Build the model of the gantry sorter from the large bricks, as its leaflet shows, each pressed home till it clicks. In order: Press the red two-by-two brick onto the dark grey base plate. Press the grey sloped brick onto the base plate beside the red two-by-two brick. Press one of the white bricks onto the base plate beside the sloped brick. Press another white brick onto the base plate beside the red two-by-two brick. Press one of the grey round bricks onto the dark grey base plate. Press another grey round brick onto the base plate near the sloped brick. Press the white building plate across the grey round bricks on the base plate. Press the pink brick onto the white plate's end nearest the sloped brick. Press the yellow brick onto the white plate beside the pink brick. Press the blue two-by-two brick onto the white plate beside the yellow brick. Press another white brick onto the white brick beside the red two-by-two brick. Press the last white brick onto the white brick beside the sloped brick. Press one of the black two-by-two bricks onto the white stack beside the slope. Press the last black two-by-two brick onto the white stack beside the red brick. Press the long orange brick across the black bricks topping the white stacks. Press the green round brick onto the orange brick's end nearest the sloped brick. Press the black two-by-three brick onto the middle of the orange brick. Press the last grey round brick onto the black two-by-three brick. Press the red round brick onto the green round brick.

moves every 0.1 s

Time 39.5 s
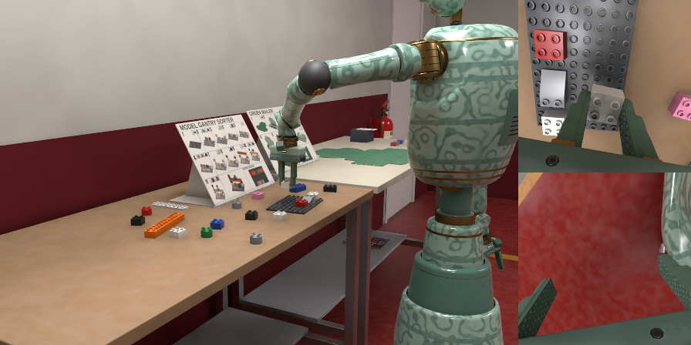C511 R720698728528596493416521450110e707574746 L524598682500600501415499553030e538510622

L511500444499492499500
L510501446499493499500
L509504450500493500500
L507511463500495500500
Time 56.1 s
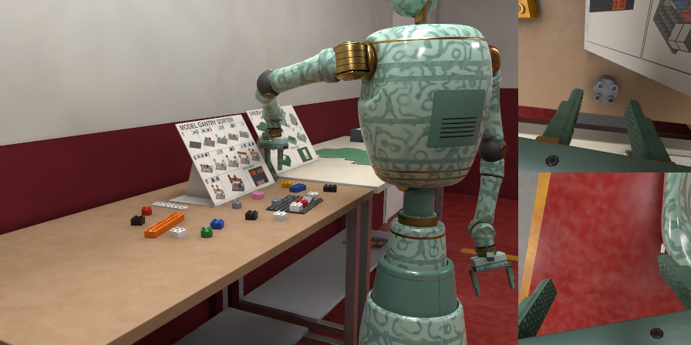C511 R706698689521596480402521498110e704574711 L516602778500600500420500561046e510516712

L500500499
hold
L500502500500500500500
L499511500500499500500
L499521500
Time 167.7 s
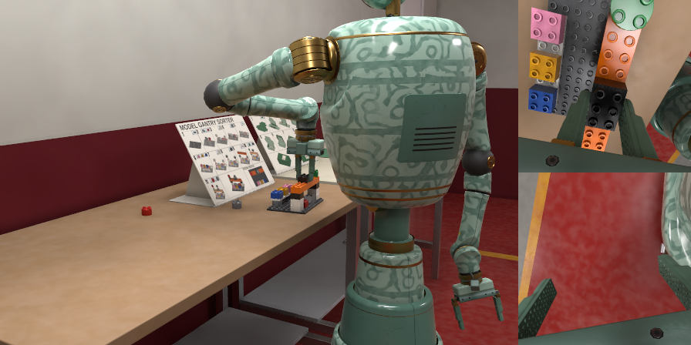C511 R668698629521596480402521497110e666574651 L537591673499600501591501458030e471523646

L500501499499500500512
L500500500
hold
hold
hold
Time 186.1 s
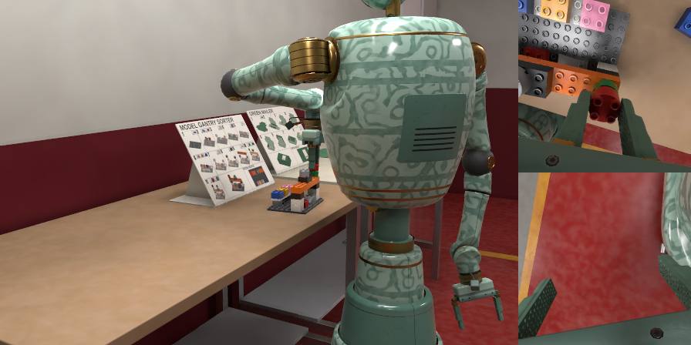C511 R668698629521596480402521497110e667574652 L546585693500600499542501591030e483515662

L500506499
L500509499
L500510499
L500509499
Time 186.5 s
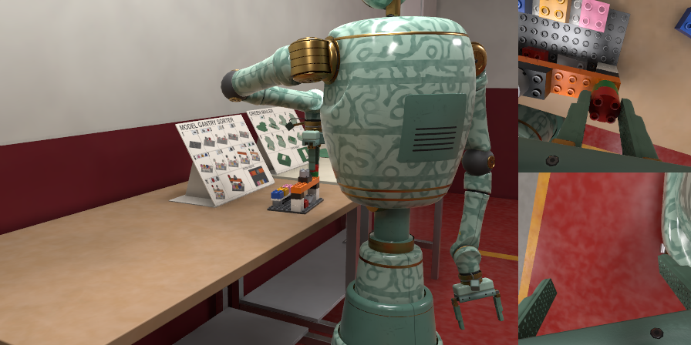C511 R668698629521596480402521497110e667574652 L546586693500600500542500591030e483516662

hold
L500507499
L500503499
L500501499
hold
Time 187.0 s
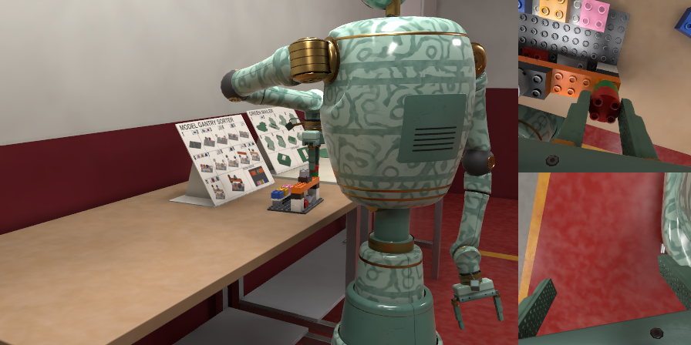C511 R668698629521596480402521497110e667574652 L546586693500600500542500591030e483516662

hold
L500501499499500500510
hold
L500501499500500500512
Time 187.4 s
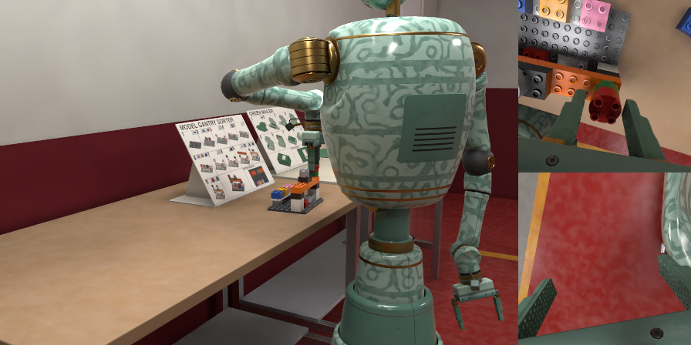C511 R668698629521596480402521497110e667574652 L546587693500600499542501591040e483516662

L500500500500500500500
hold
hold
L499485499500500500518
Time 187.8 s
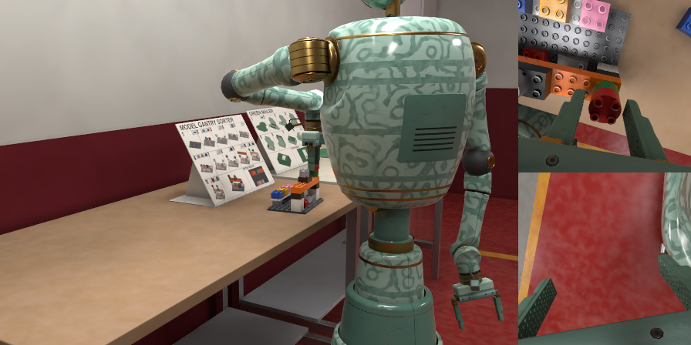C511 R668698629521596480402521497110e667574652 L546586693500600499542501591056e483516662

L496472497
L484468490
L472470483
L465473479
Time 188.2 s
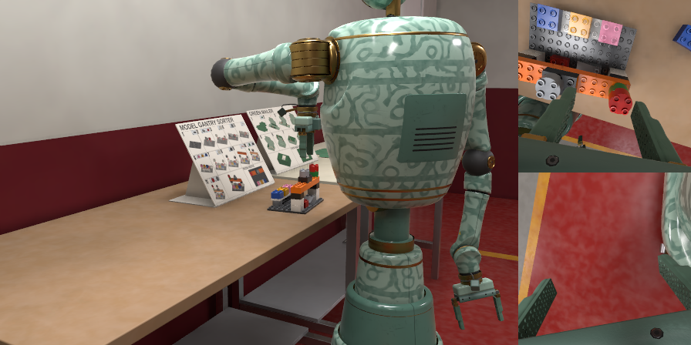C511 R668698629521596480402521497110e667574652 L538573688500600500542500591060e476507657

L462476478
L463479478
L466481479
L472484482
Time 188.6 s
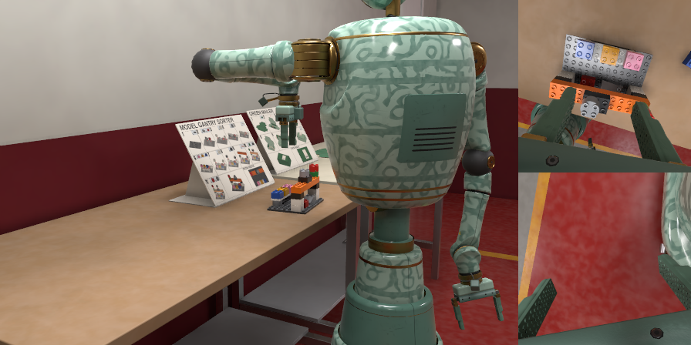C511 R668698629521596480402521497110e667574652 L523564679500600500542500591060e464501641

L478488487
L488493493
hold
hold
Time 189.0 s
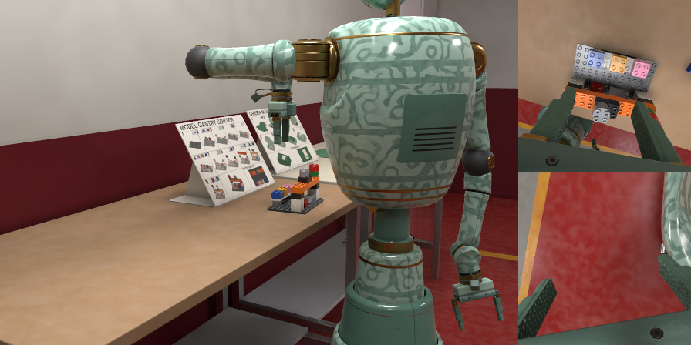C511 R668698629521596480402521497110e667574652 L518561677500600499542501591060e460499634

hold
L500500499
hold
hold
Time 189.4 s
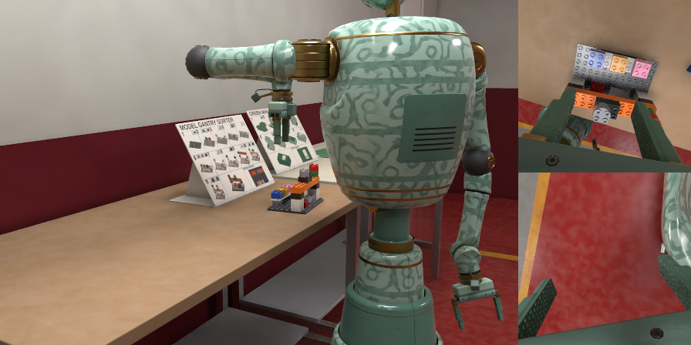C511 R668698629521596480402521497110e667574652 L518562676500600499542501591060e460499634

hold
hold
hold
hold
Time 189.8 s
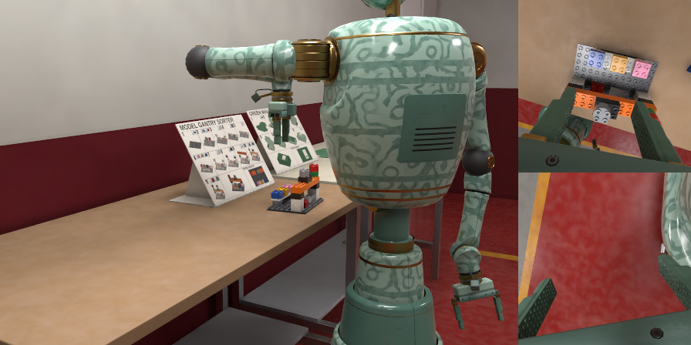C511 R668698629521596480402521497110e667574652 L518562676500600499542501591060e460499634

hold
hold
hold
hold
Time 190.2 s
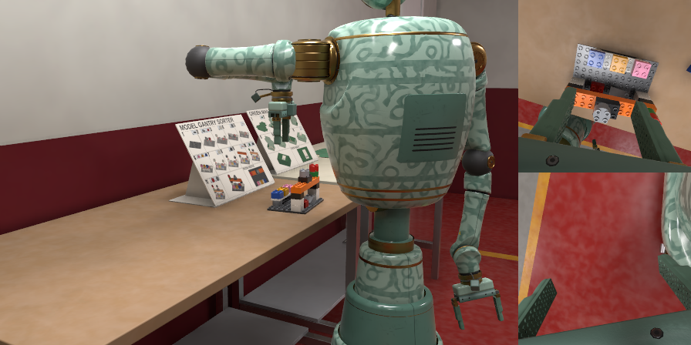C511 R668698629521596480402521497110e667574652 L518562676500600499542501591060e460499634

done
